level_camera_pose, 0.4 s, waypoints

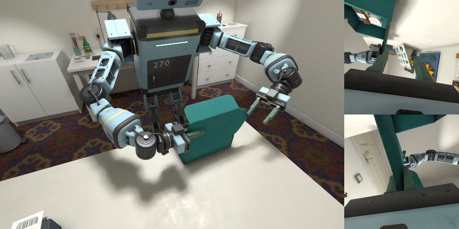R 93 416 431, 91 9 41, -42 -1 91, 11. L 331 406 494, -67 54 -51, 60 -1 -80, 60. Base. Camera 1391, -2 62 79, 100 2 0
R523604358591509541458499591011 L583602374433554449560499420060 B500500500

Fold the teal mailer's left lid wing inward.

R523605358590510541459499591000 L570604381419533452551499414060
